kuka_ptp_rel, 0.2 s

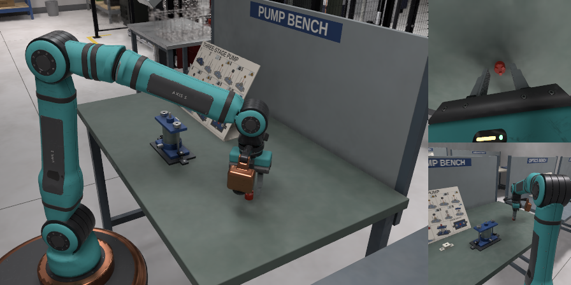R joints 46 2 107 0 71 96, 482 -430 32, 0 0 -100, 63 -78 0, 45. Camera -152 -1163 694, 51 72 -47, 82 -57 0

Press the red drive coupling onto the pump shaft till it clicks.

PTP_REL {A1 0.00, A2 0.24, A3 0.69, A4 0.00, A5 -0.93, A6 0.00}
